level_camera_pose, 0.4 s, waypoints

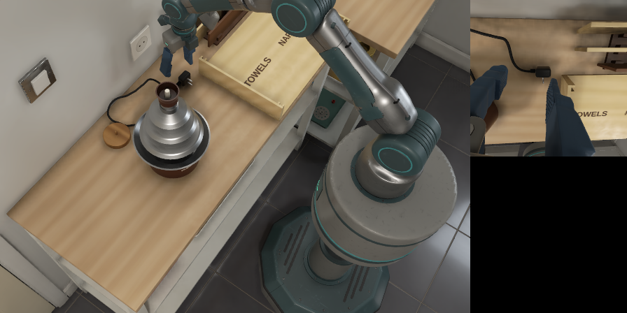R -70 1224 950, 3 100 4, 77 -5 63, 68. Base. Camera 1329, 5 89 46, 100 -6 0
R482806487503600504577495563068 B500500500

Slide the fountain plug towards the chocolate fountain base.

R483811491504600503576495564068
